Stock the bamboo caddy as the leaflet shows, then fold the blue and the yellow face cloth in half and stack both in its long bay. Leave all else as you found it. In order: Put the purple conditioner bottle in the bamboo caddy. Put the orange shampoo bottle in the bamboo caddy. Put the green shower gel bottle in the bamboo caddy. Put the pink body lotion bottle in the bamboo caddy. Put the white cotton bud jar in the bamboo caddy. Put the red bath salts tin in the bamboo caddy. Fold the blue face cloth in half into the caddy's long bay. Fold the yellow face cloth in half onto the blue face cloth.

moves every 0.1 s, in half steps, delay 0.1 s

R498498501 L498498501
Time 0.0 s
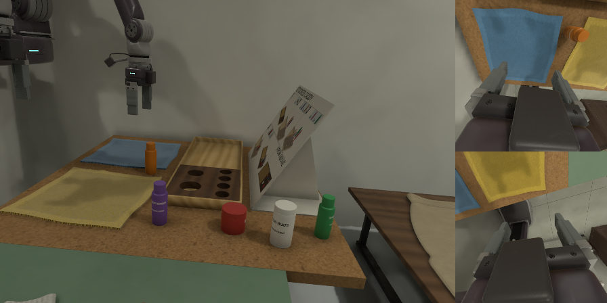C518 R386535407499600500486500401094e362412416 L435550486501600500485500401094e397436501

B503499500
B510498502
B520496504
B531494506
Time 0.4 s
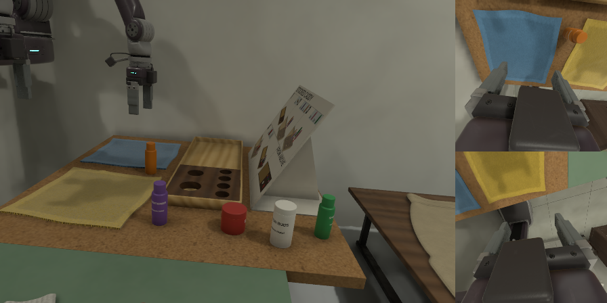C518 R388534406499600500486500401094e363412415 L437549486501600500486500401094e399436500

B540492507
B548490508
B554489509
B559488510
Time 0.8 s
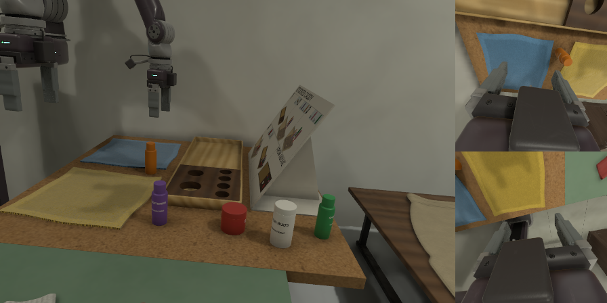C518 R407535402499600500488500401094e380412411 L454550482501600500488500401094e413436496

B563488511
B564487512
B564488512
B561488511
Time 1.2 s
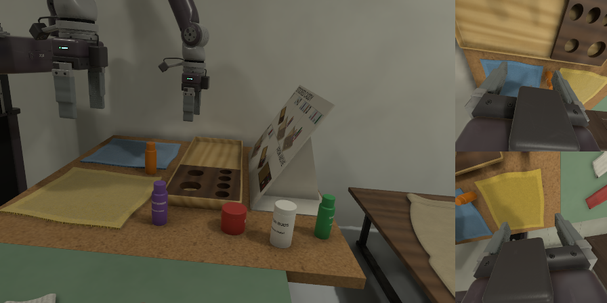C518 R435535396499600500492500400094e407412405 L480550478501600500491500400094e438436491

B558489510
B552489509
B545491508
B536492506
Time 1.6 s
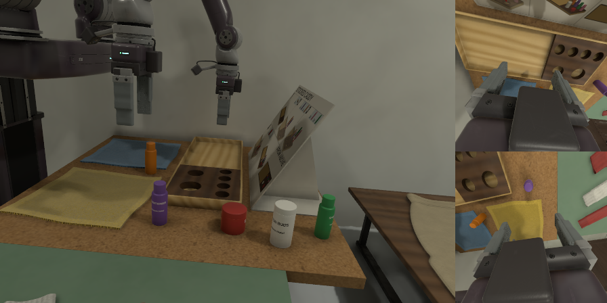C518 R460535392499600500494500400094e432412399 L503550475501600500494500400094e461436486

B528494505
B518496503
hold
hold
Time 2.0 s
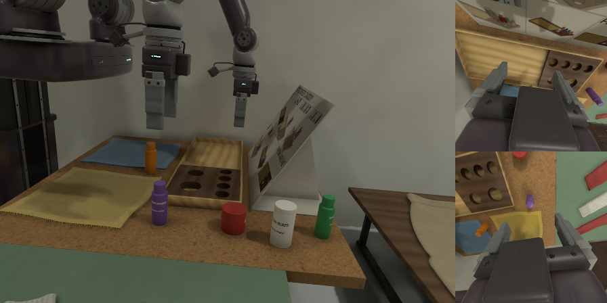C518 R472535390499600500496500400094e445412397 L513550473500600500495500400094e472436484

hold
hold
hold
hold
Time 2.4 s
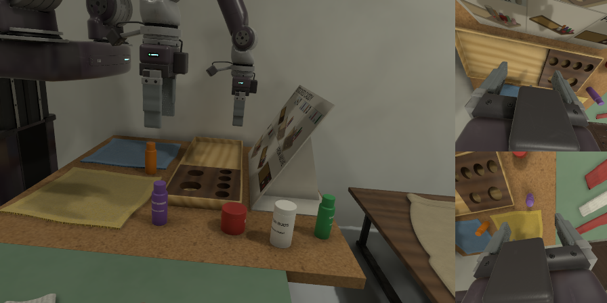C518 R470534390499600500496500400094e446412397 L512549474501600500495500400094e472436484

hold
hold
hold
R498512500500500500460 L485500507
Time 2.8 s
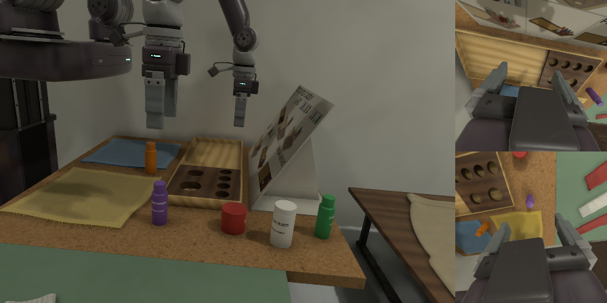C518 R471535390499600500496500400094e446412397 L512550474501600500495500400094e473436484

R500528502500500500460 L472506515
R502554502500500498460 L448512528
R500578502500500498483 L428514540
R498590502 L414516544
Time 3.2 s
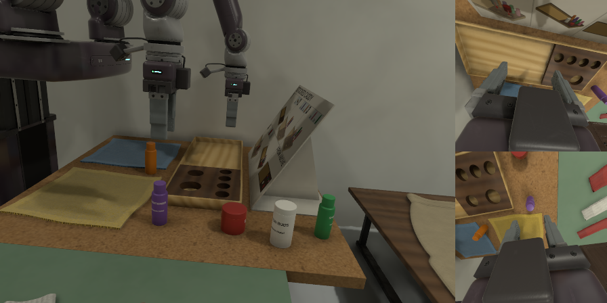C518 R471543390499600500496500400044e451417396 L505552478501600500495500400094e471434486

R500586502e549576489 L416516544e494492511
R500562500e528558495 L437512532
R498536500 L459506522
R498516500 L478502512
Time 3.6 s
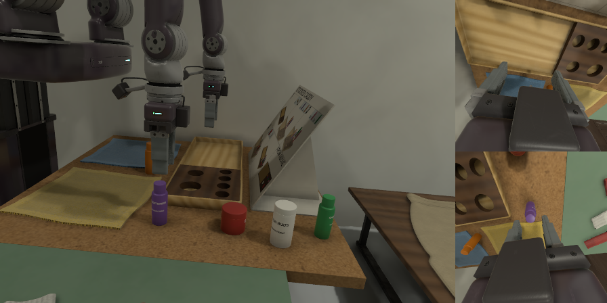C518 R471559390499600500496500400044e461431393 L490555485501600500495500400094e469431489

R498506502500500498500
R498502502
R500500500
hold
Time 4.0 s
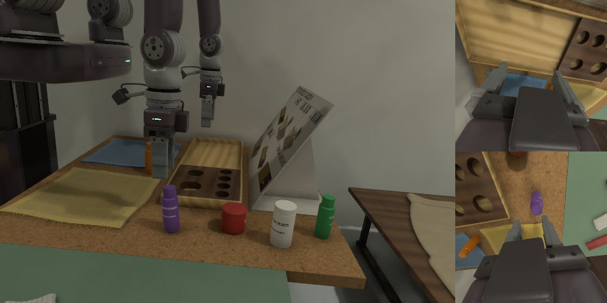C518 R472561390500600500496500400044e462434393 L489555486501600500495500400094e468431490

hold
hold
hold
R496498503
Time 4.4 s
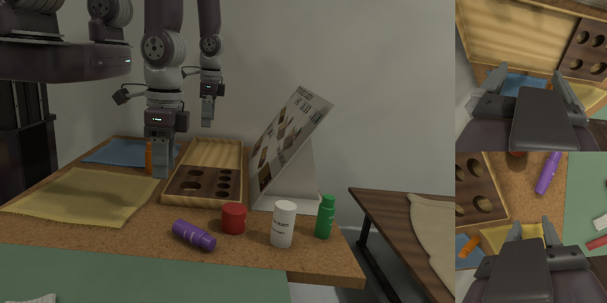C518 R472561390500600500496500400044e462434393 L489555486501600500495500400094e468431490

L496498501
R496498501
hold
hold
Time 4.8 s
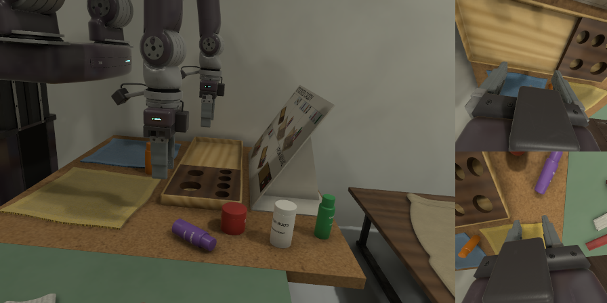C518 R471561390500600500496500400044e462434393 L488555486501600500495500400094e468431490

hold
R504500497500504502503e517502493 Le498500500
R510506490501508504500
R523514480503516508500
R531522472504522511500
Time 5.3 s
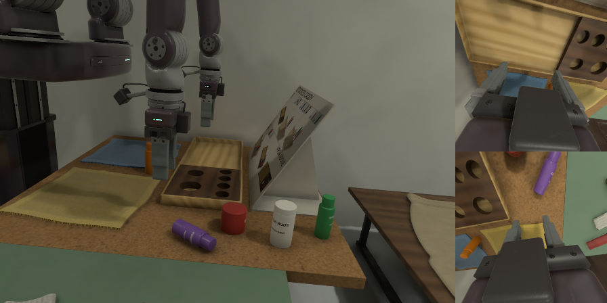C518 R472561389499600500493500400047e464434392 L488555486501600500495500400094e468431490

R541524466505528515500
R542526464505530517500
R546526463507530517500
R546526463507530515500
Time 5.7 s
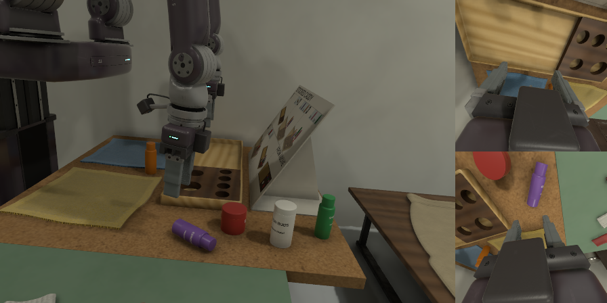C518 R482567382487599506471502404047e470445384 L488555486501600500495500400094e468431490

R544526464505530515500
R544526464505530515500 L498498502
R543524466505528515500
R539522470504526513500
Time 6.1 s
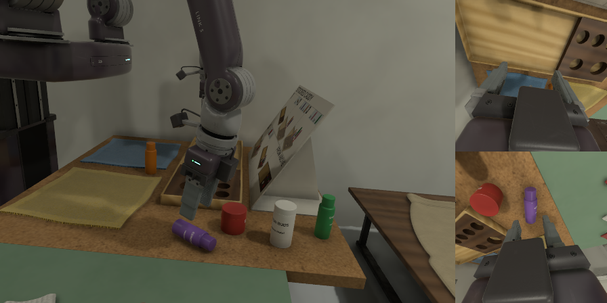C518 R490572375478597514453502412047e473455379 L488555486501600500495500400094e468431490

R527516479504518509500
R516508487503510504500
R508502497500504500500
R502500500498502500500
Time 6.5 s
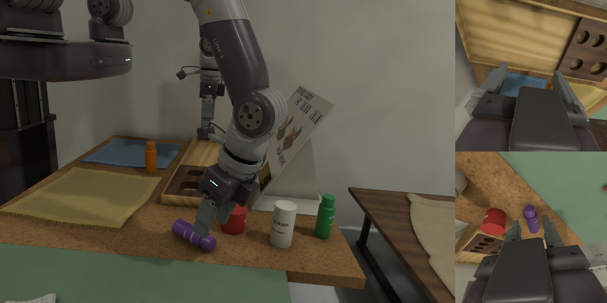C518 R497576370473594520442500419047e475466375 L489555486501600500495500400094e468431490

hold
hold
hold
R498510502
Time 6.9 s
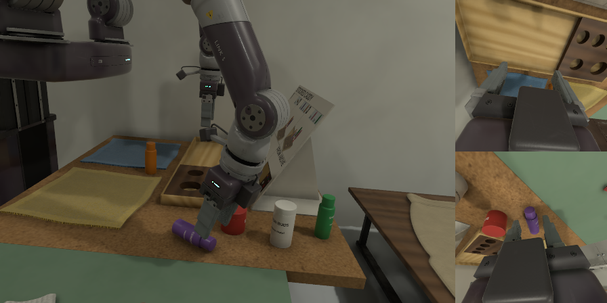C518 R497577369472594520441500419047e475466375 L488555486501600500495500400094e468431490

R498524502
R498538502
R496544503502500500500
R496540503
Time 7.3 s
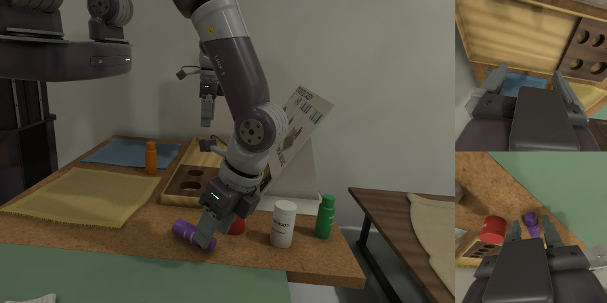C518 R497583370472594520441500419047e476471375 L488555486501600500495500400094e468431490

R498532500
R498516500
hold
hold
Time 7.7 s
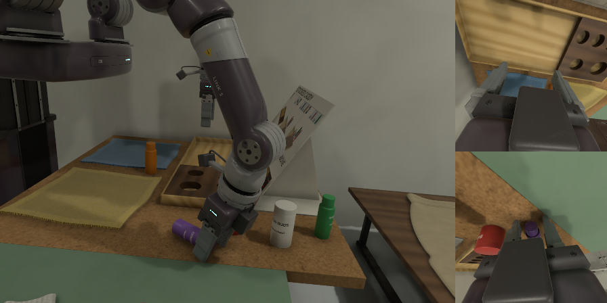C518 R497588370472594521441500419047e476478375 L488555486501600500495500400094e468431490

R498500502500500500472
hold
hold
hold
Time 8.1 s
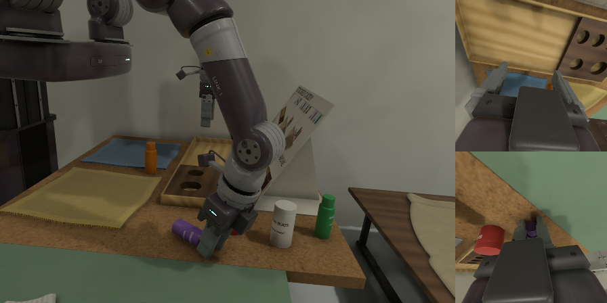C518 R497588370472594521441500419023e476478375 L488555486501600500495500400094e468431490

R499498504500500498500
R499490504497500494493
R497478505494500491504
R493458505489498482500
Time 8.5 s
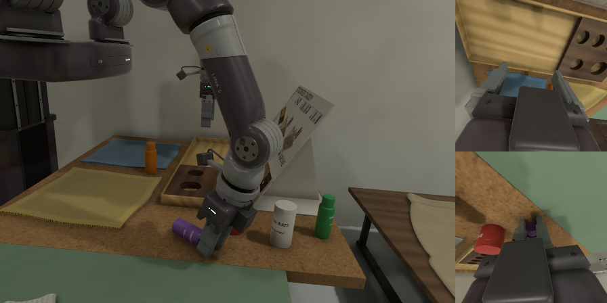C518 R497588370475595519441500419023e476476375 L489555486501600500495500400094e468431490

R489442508483496475500
R488434514481494471500
R488438523481492471500
R489446530482488469500
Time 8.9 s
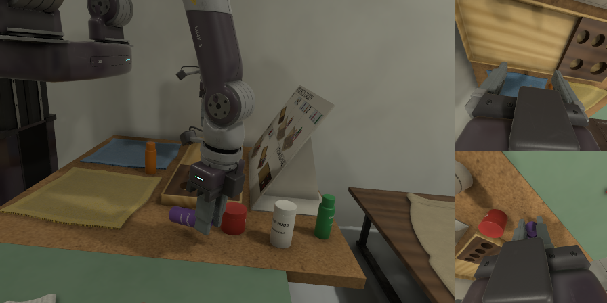C518 R495576372493600507444501417023e473458378 L488555486501600500495500400094e468431490

R492456536484484468500
R493466538487484472500
R494472536490486477500
R494476536492486479500 L498498500
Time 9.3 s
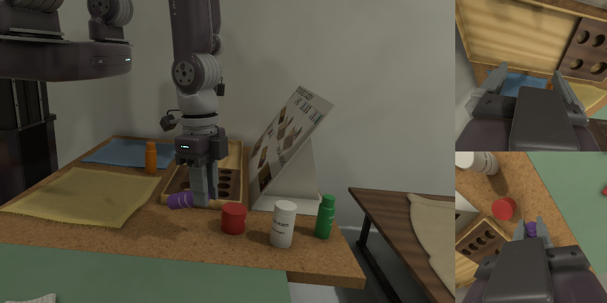C518 R494568379514599495453502412023e469444387 L488555486501600500495500400094e468431490

R493476542491484475500
R491474548491482473500
R491474550489482472500
R494474556488480470500
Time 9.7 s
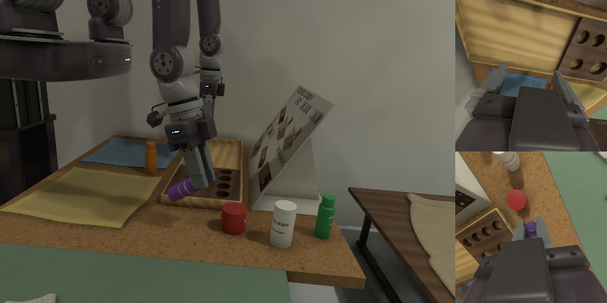C518 R492563388532594491465504406023e464440394 L488555486501600500495500400094e468431490

R499476559490480467500
R501478563492480467500
R506480564494482467500
R510480565494482467500
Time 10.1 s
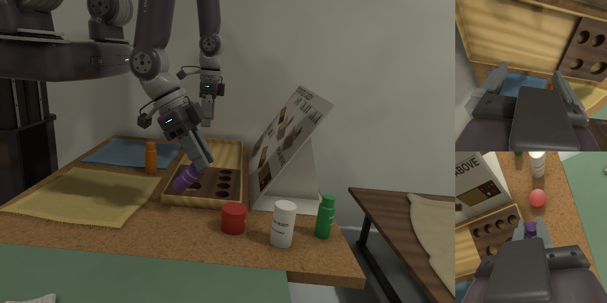C518 R492558400555583491479503402023e462440404 L488555486501600500495500400094e468431490

R513482571496482464500
R517486572496480464500
R522490575497480464500
R526492579497482464500
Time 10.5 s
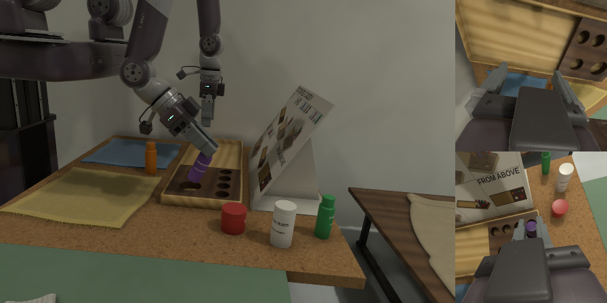C518 R496555415574567496493502400023e461447417 L488555486501600500495500400094e468431490

R527492581499482464500
R527492581500482465500
R524498575500484467500
R520504567501484469500
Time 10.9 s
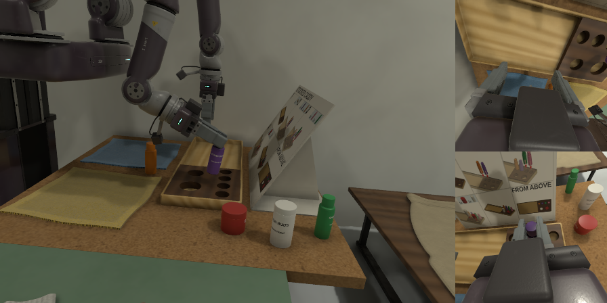C518 R502554431589546506506502400023e459458430 L488555486501600500495500400094e468431490

R514514544500490480500
R508520521500494490500
R501518508e442522470 Le502500500
R498512502
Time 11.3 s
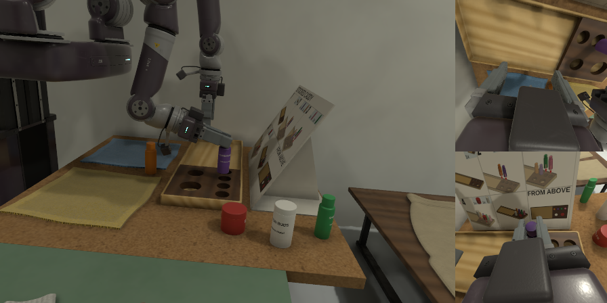C518 R505558439593534512513500401023e458468437 L489555486501600500495500400094e468431490

R496502499500500500500
hold
hold
hold
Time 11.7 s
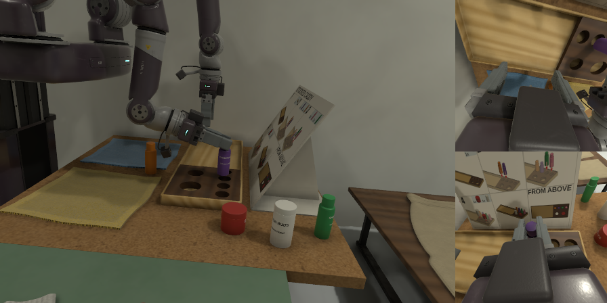C518 R505558440593534512513500401023e451470433 L488555486501600500495500400094e468431490

hold
hold
R496498499
hold
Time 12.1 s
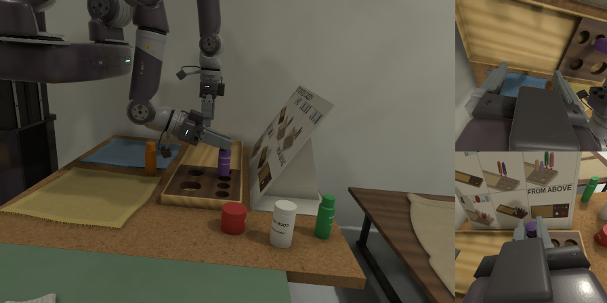C518 R505558440593534512513500401023e451470433 L488555486501600500495500400094e468431490

R498498498
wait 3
R500500498
R504502497
R506504499
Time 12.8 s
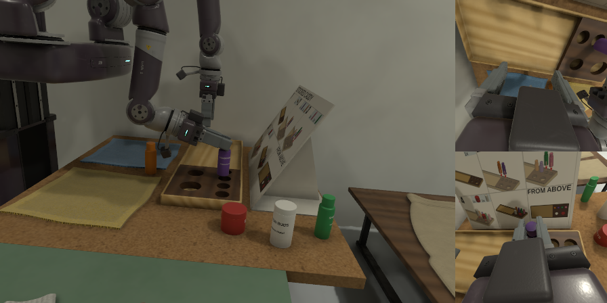C518 R505559439593534512513500401023e451470433 L488555486501600500495500400094e468431490

R504504499
R502506500
R500508500
R498510500
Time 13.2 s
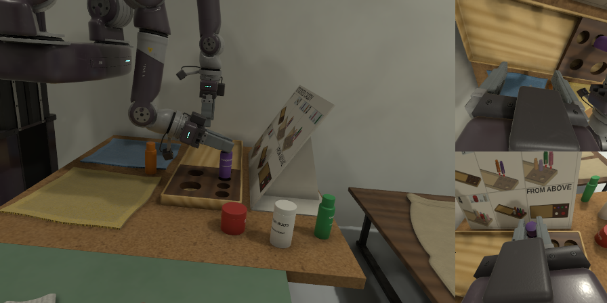C518 R506560439593534512513500401023e451471432 L488555486501600500495500400094e468431490

R498510498
R498510498
R498510500
R498510500
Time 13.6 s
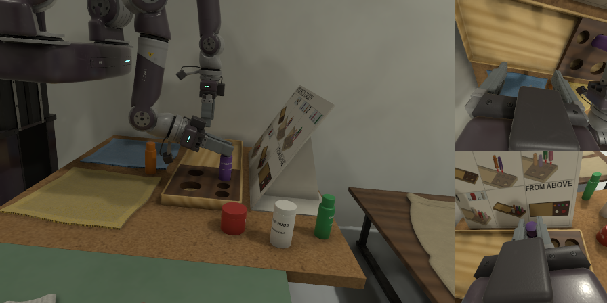C518 R506562439593534512513500401023e452474432 L488555486501600500495500400094e468431490

R498510500
R498510500
R498510498
R498508498
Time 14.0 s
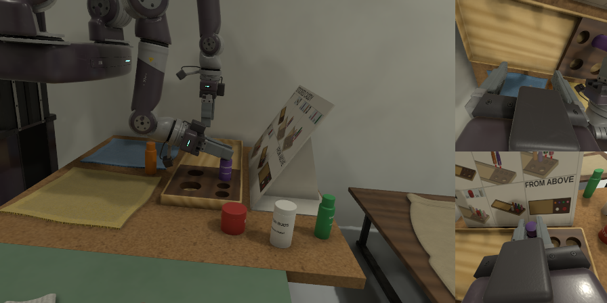C518 R506565439593534512513500401023e452476433 L488555486501600500495500400094e468431490

R498510498
hold
R498498498
R498498498
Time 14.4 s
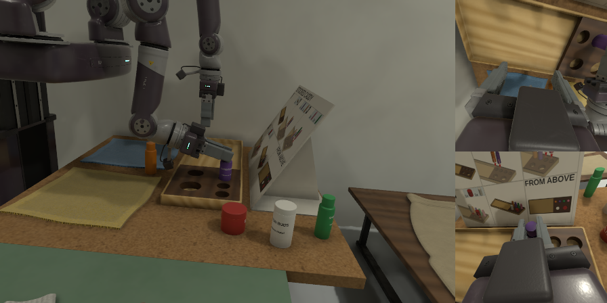C518 R506566439594533512513500401023e452478433 L488555486501600500495500400094e468431490

hold
hold
hold
hold
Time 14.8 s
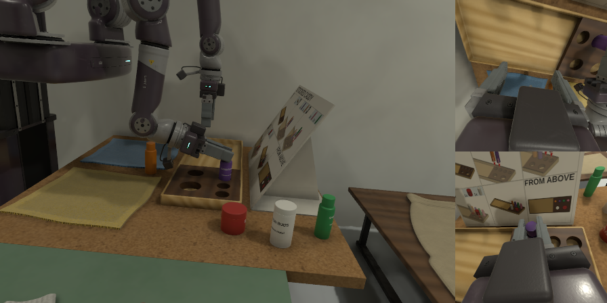C518 R506566439593534512513500401023e452477433 L489555486501600500495500400094e468431490

R498498500500500500510
R498498500500500500508
hold
hold
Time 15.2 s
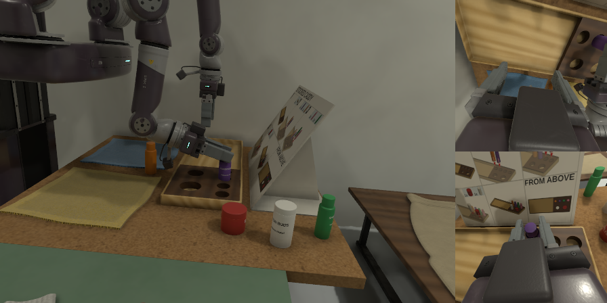C518 R506566439593534512513500401031e452477433 L488555486501600500495500400094e468431490

R498494498 L498498498500502500460
R498480498 L493498495500506500460
R501464494500502502500 L486500492500512500460
R510446476503504508500 L479502486500522500483
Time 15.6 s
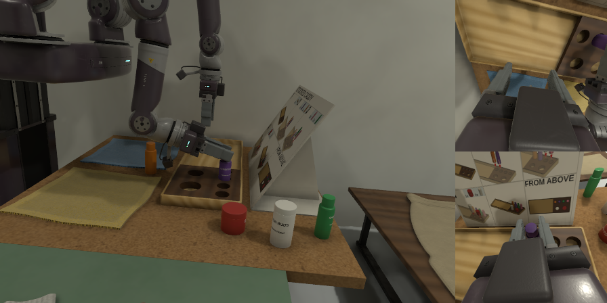C518 R506564439593534512513500401031e452476433 L488555486501600500493500400061e468431490

R522442451507508517513 L472502479500530500500
R533462427507512525500 L469502473500534500500
R540486409504514532500 L467502474500536500500
R543500403502514536500 L467504475500538500500
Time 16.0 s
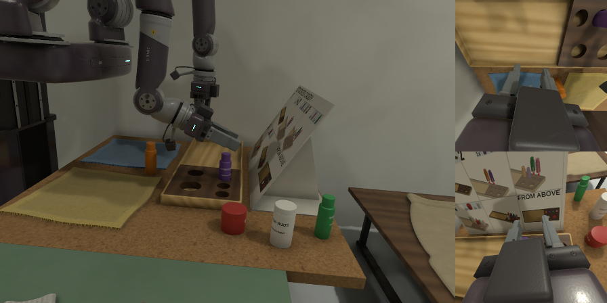C518 R510555430589544509508505400044e454460424 L483556482500600500474500403044e467431486

R541502403502514536500 L467504475500538500500
R542500405501516536500 L465504476500538500500
R542500409501516536500 L465504476500538500500
R547498414501516536500 L465504474500538500500
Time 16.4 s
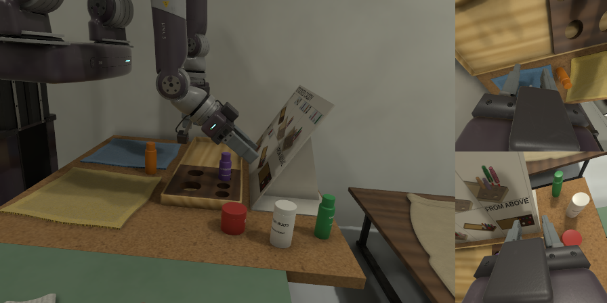C518 R519556410576565502496507400044e458450409 L476557477500600500449500414044e464431481

R551500422501514536500 L467504475500536500500
R556498437502514534500 L467504477500534500500
R556498449504512532500 L470504481500532500500
R545498467502510524500 L475504486500524500500
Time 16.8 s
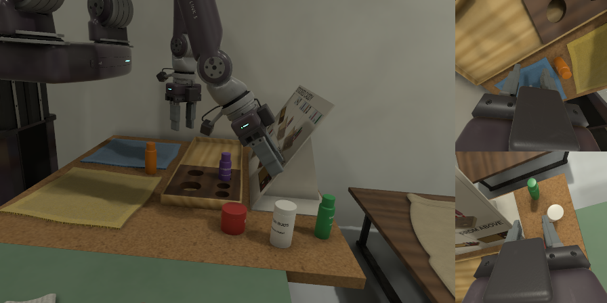C518 R530556394557582496484506401044e464447401 L470558471501600500428500431044e460432476

R533498482501506516500 L482502493500516500500
R531494492500504510500 L487500496500512500500
R530494495499504508500 L487502496500510500500
R526496495499504508500 L489502494498510500500
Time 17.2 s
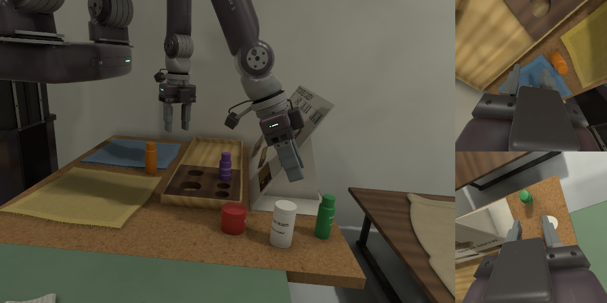C518 R539556389544590494478504403044e474447398 L467558468500600500419501442044e457432474

R524496496501504508500 L489500494498510500500
R526496495501504508500 L489500496500510500500
R538500497502504510500 L484502493500514500500
R563504501501508518500 L475504484500524500500
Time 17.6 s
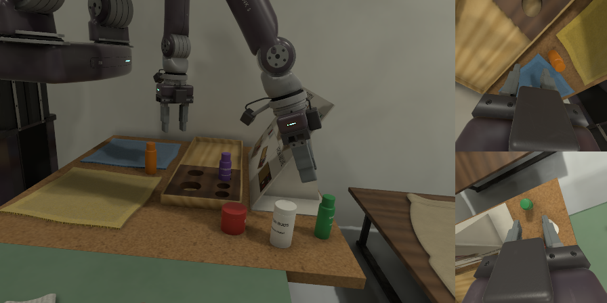C518 R544556388538592493475503403044e477450398 L465559467500600500415500448044e456432472

R567512502499510518500 L468504479500534500500
R539518501498506511500 L467504477500538500500
R513518502499502504500 L465504476500538500500
R502510502 L463506476500538500500
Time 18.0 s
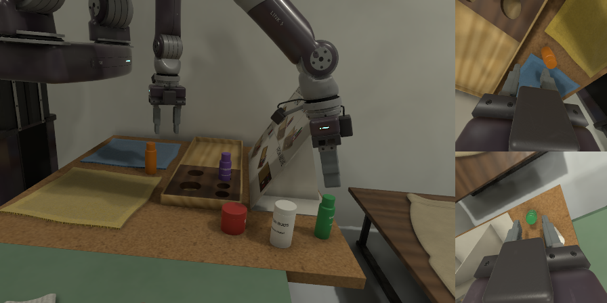C518 R556560388526596491470500405044e483466399 L459560462500600500404500471044e449434467

R500506502 L464506478500536500500
Re506496497 L468504479498534500500e508502454
L473504485498528502500
L484504493500520500500
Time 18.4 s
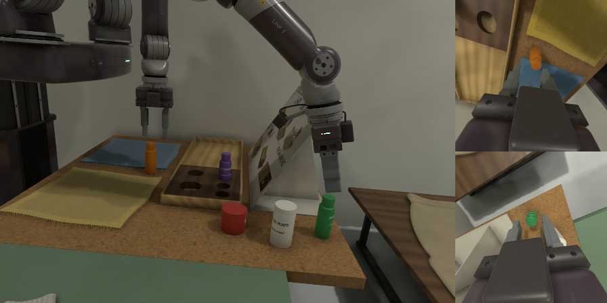C518 R556561388526596491470500405044e483468399 L452560457500600500400500494044e446434463

L489502496500512500500
L494500499
Re506490499 L496500501500502500500
hold
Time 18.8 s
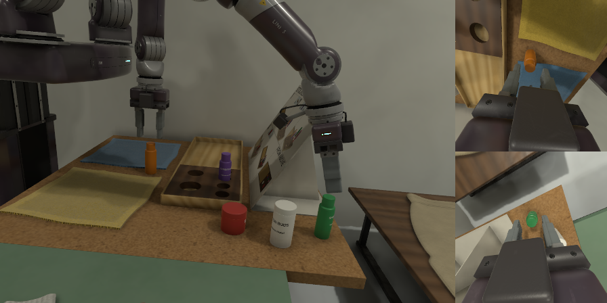C518 R556561388526596491470500405044e483468399 L450561455500600500400500504044e446434459

Le525498469
Le525498469
hold
hold
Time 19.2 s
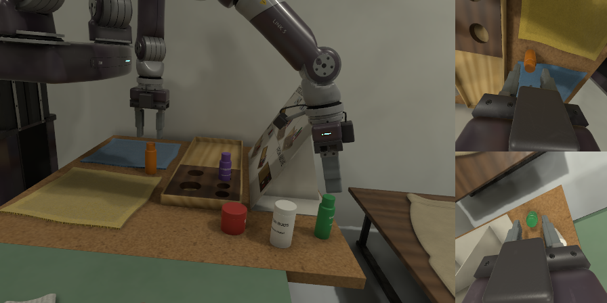C518 R556561388526596491470500405044e483467399 L450561455500600500400500504044e446435459

hold
R498496502
R499496504
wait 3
L498508502
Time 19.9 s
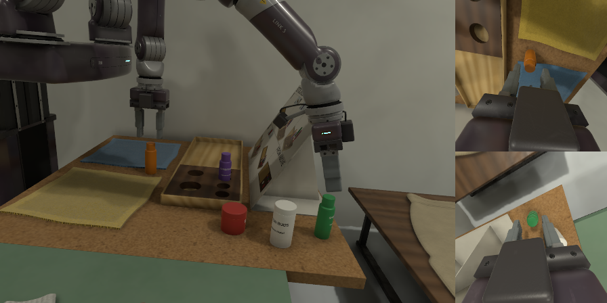C518 R557561388526596491470500405044e483467400 L450561455500600500400500504044e446435459

L500520502
L502532502
L500540502
L500536500
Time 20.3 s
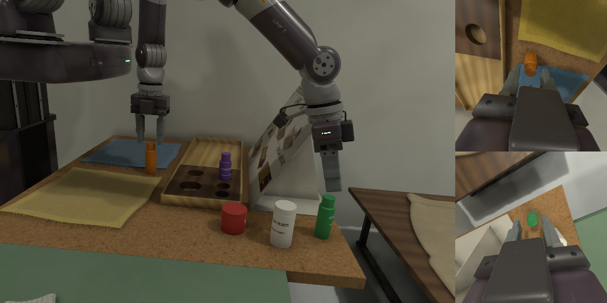C518 R557561388526596491470500405044e483467400 L451566455499600500400499505044e448439458

L500524500
L500512502
hold
hold
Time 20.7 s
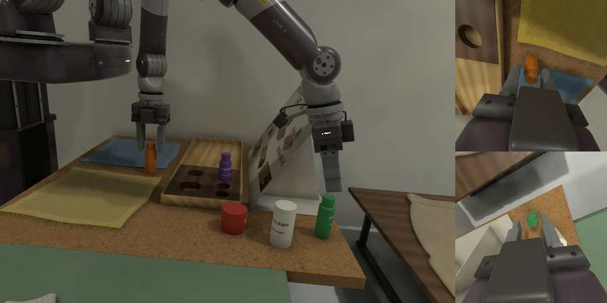C518 R557561388526596491470500405044e483467400 L451571455500600500400500505044e450444456

L498498500500500500475
hold
hold
hold
